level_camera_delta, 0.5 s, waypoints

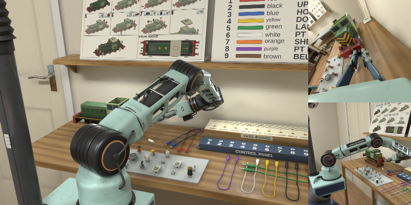R -23 495 1285, -88 40 24, 36 26 89, 15. Base. Camera 1376, -2 31 95, 100 5 0

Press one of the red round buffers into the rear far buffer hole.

R490500504501500502485 B500500500
